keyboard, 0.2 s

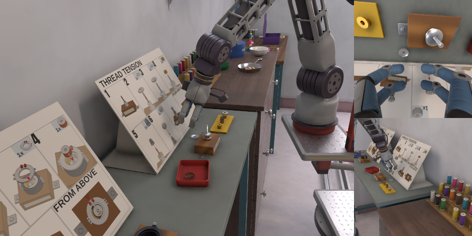R 7 416 876, -34 94 8, -26 -1 -96, 30, tips 19 -23 131, 18 23 131, -18 23 131, -18 -23 130. Base. Camera 484, -3 41 91, 100 7 0

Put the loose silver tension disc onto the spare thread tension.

> d2 f22 w20 e4
